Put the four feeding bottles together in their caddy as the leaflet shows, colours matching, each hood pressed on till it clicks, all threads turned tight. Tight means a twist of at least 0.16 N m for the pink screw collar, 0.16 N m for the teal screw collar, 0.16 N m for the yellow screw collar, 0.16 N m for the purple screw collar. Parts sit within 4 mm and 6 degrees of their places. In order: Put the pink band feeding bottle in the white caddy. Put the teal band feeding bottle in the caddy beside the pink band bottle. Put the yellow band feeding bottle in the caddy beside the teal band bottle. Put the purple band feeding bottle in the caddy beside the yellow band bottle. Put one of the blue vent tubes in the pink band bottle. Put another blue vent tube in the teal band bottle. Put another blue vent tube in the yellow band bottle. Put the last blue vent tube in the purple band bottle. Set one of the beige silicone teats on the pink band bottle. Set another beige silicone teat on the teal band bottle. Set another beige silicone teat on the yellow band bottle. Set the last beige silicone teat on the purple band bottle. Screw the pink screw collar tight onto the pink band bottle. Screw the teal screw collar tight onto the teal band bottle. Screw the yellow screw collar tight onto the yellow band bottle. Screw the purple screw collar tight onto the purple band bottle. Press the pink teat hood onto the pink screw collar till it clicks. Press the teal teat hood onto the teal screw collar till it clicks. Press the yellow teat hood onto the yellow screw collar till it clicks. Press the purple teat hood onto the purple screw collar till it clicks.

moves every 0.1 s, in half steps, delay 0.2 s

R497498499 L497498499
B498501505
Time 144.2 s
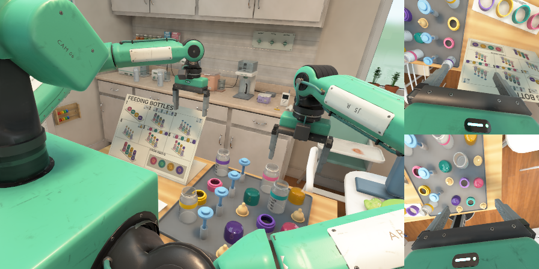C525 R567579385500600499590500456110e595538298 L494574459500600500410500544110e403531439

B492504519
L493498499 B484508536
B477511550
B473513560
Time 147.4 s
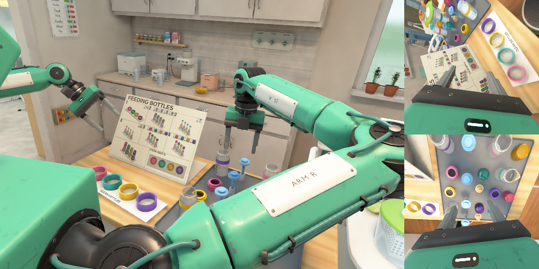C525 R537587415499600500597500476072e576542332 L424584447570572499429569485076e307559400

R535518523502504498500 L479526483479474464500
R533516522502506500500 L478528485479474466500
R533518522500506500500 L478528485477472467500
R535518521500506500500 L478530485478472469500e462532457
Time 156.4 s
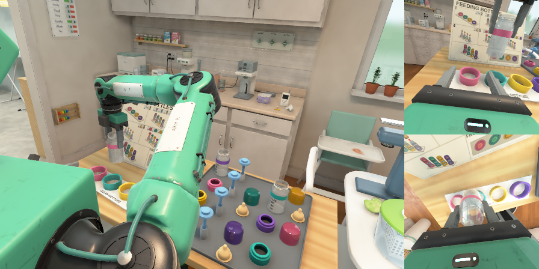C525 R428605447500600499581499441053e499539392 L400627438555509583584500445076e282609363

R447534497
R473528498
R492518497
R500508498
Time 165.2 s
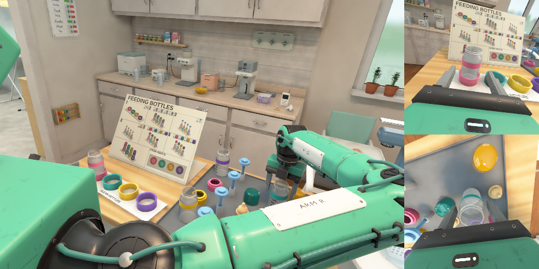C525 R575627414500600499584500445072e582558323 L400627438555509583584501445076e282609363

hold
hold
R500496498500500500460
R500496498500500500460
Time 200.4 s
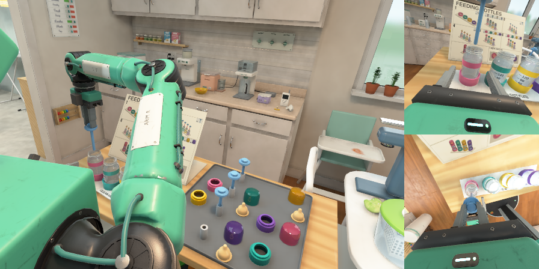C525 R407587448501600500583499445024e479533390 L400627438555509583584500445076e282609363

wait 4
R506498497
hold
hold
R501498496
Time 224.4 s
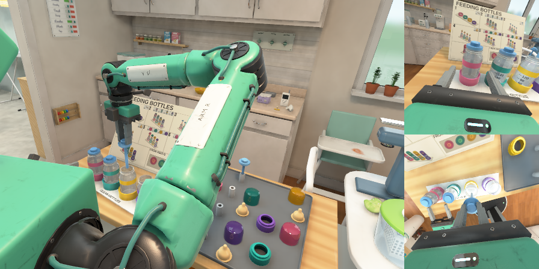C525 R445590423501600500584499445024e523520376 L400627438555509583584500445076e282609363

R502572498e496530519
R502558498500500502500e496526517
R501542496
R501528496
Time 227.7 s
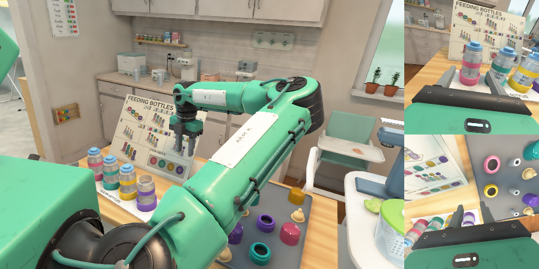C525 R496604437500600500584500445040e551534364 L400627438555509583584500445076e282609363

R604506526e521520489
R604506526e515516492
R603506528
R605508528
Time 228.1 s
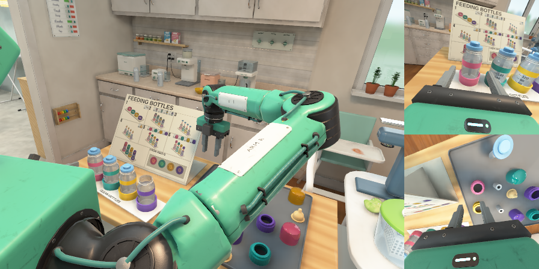C525 R519606443499600499584500445040e558539360 L400627438555509583584500445076e282609363

R596510525
R582514521
R560516514
R535516507
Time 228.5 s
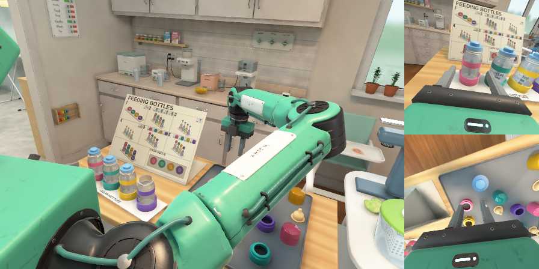C525 R541608449499600499584500445040e561543359 L400627438555509583584500445076e282609363

R516514502
R506506501
hold
hold
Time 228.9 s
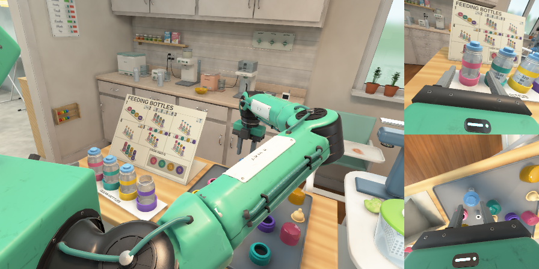C525 R550612451499600499584500445040e561547360 L400627438555509583584500445076e282609363

hold
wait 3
R495498497
hold
hold
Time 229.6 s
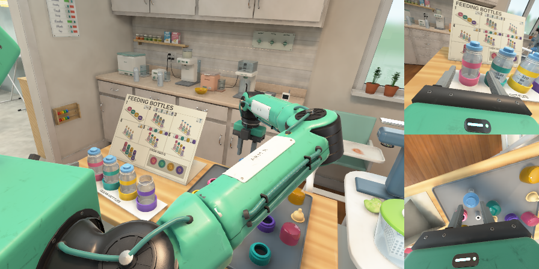C525 R550612452500600500584500445040e561547360 L400627438555509583584500445076e282609363

hold
R502510502
R503524504e492508513
R502530502
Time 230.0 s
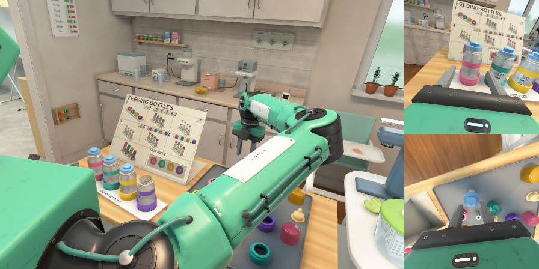C525 R550612451500600500584500445040e561547360 L400627438555509583584500445076e282609363

R500524500
R500512498
hold
hold
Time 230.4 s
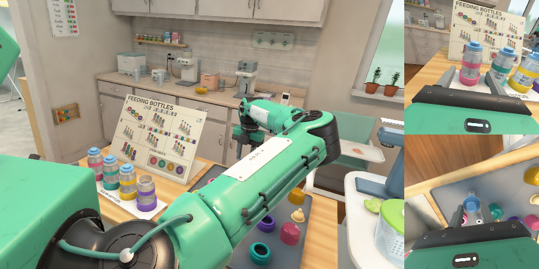C525 R550618452500600499584500445040e561549361 L400627438555509583584500445076e282609363

hold
hold
R500498498500500500496
hold
R499498496500500500496
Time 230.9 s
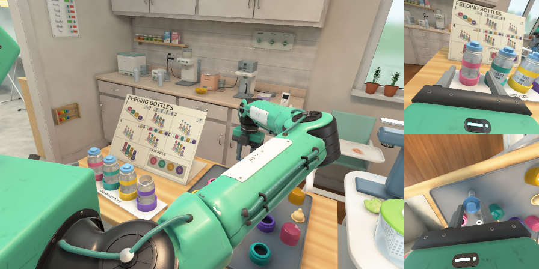C525 R550618452500600500584500445040e561549361 L400627438555509583584500445076e282609363

R499500496500500500496
R500498498
R500500498500500500496
hold
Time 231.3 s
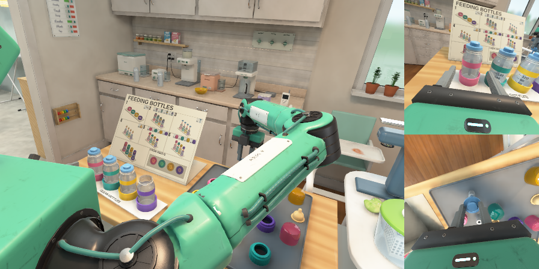C525 R550618452500600499584500445032e561549361 L400627438555509583584500445076e282609363

R500500498500500500496
hold
R498498498502500500496
hold
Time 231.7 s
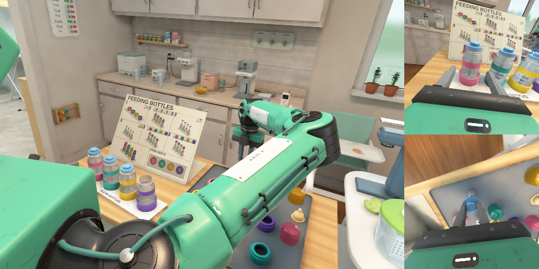C525 R550618452500600499584500445025e561549361 L400627438555509583584500445076e282609363

R500498498500500500496
R500490498
R500474498500500500505
R499448496
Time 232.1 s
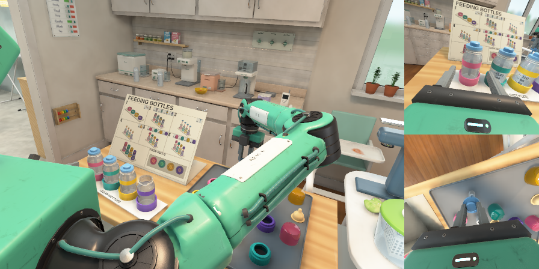C525 R550618452500600500584500445024e561549361 L400627438555509583584500445076e282609363

R499420496
R485410490
R461418481e490458489
R437438468
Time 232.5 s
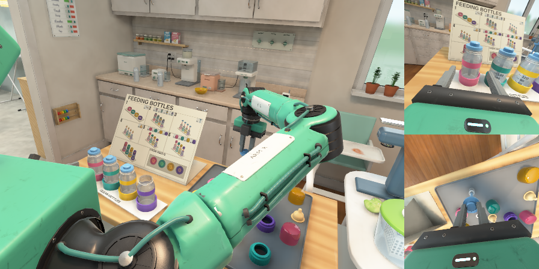C525 R550608452500600500584500445024e561545360 L400627438555509583584500445076e282609363

R417460457
R407476452
R404482450
R404482450e491476495
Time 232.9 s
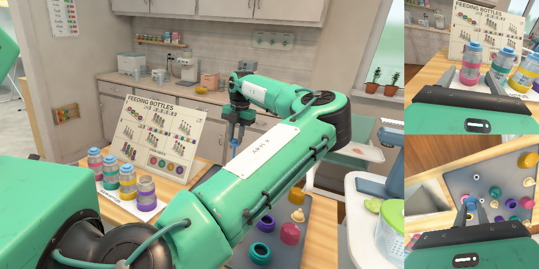C525 R535594445501600500584500445024e560537356 L400627438555509583584500445076e282609363

R402482451e488474498
R402482449e484476504
R402482449e481476507
R404482450e475476511
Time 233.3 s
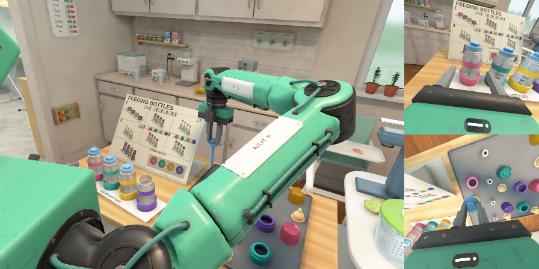C525 R517591436501600500584500445024e559532354 L400627438555509583584500445076e282609363

R405482452e474476514
R402482451e468474516
R404480450e464472517
R404480450e460472520
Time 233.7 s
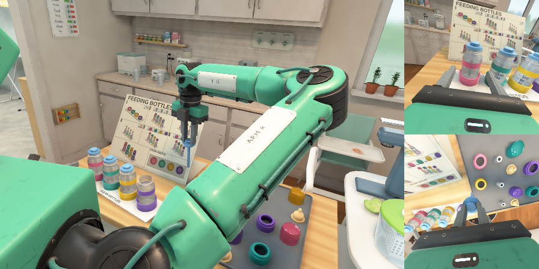C525 R496588426501600500584499445024e555526355 L400627438555509583584500445076e282609363

R404482450e457472522
R413490453e457476522
R428500459e461482521
R450510471
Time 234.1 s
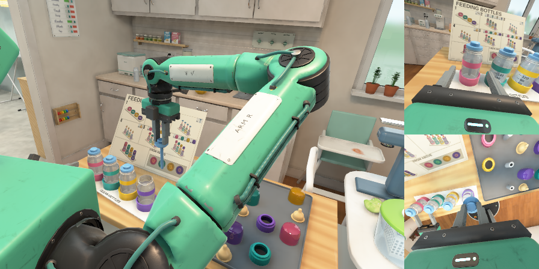C525 R473583415501600500584499445024e546519358 L400627438555509583584500445076e282609363

R472518484
R489518493
hold
hold
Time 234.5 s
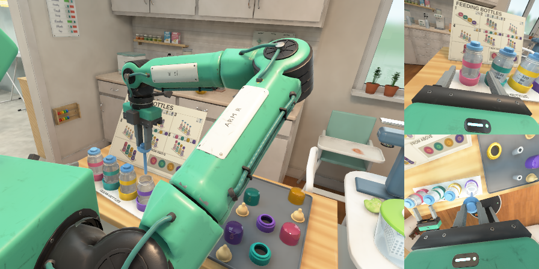C525 R463586410501600500584499445024e540517362 L400627438555509583584500445076e282609363

hold
R501498496
hold
hold
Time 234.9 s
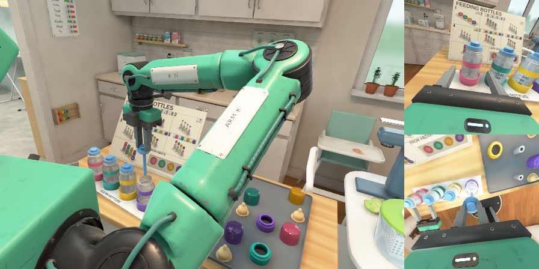C525 R462587410500600500584500445024e540517362 L400627438555509583584500445076e282609363

hold
hold
R504500497
hold
hold
R502498498
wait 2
R502512498
R502528498
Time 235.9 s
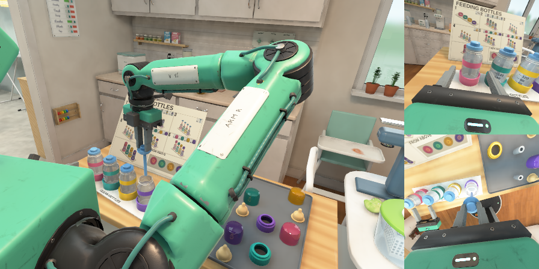C525 R463587410500600500584500445024e541517362 L400627438555509583584500445076e282609363

R501548496
R502564498e498522518
R501574496e495526521
R502570498e497528523
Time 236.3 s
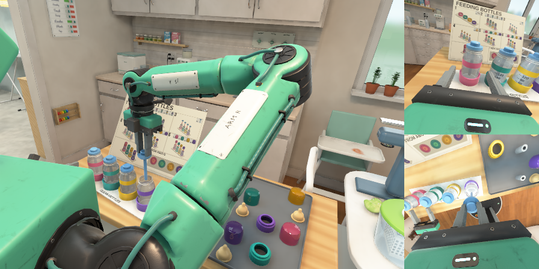C525 R463593410501600500584499445024e541520364 L400627438555509583584500445076e282609363

R502558498e497526521
R501544496
R499530496
R500518498
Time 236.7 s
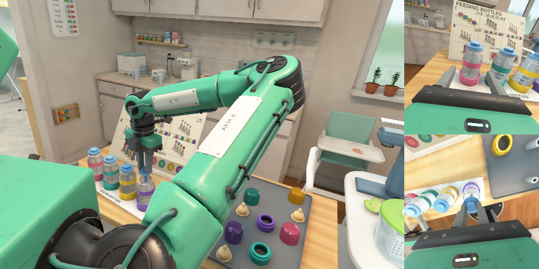C525 R463608411501600500584499445024e540525368 L400627438555509583584500445076e282609363

R502512498
R502506498
hold
hold
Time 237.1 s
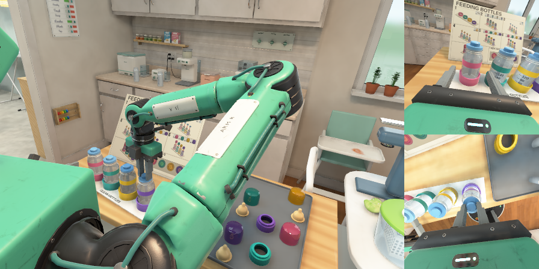C525 R463613410501600500584499445024e540527370 L400627438555509583584500445076e282609363

R502502498498500500519
hold
hold
hold
R502492498
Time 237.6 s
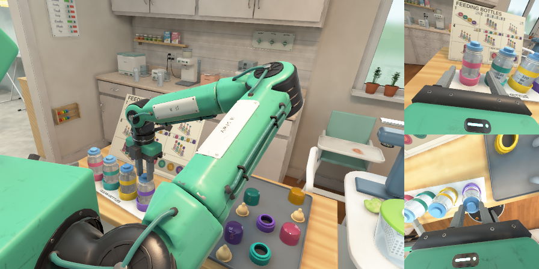C525 R463613410500600500584500445042e540528370 L400627438555509583584500445076e282609363

R502476498
R512454498
R526434497e520476469
R552446497e537484459
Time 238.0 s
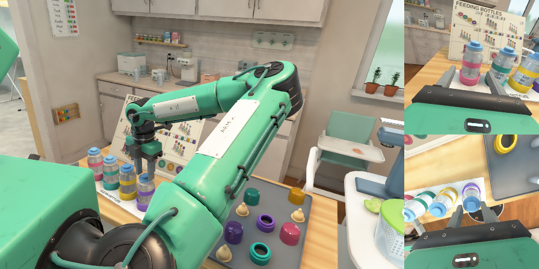C525 R463611410500600499584499445043e540527369 L400627438555509583584500445076e282609363

R582484497e556508454
R604516496e568528452
R609530497e570536450
R606534496e566538449
